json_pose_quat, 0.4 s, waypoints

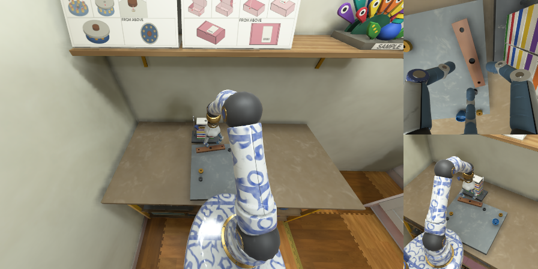R 543 101 114, 1 1 -100, 80 -61 0, 63, tips 0 -40 146, 34 19 146, -34 19 146. Base. Camera 18 152 776, 66 1 -75, 1 -100 0
{"arm": {"position": [0.543, 0.101, 0.114], "rotation": [0.002, -0.896, -0.444, -0.006], "gripper": 0.063, "thumb": [0.000, -0.040, 0.146], "index": [0.034, 0.019, 0.146], "middle": [-0.034, 0.019, 0.146]}, "base": [0.000, 0.000, 0.000]}

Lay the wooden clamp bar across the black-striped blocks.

{"arm": {"position": [0.537, 0.099, 0.048], "rotation": [-0.001, -0.940, -0.341, -0.002], "middle": [-0.035, 0.020, 0.146]}}
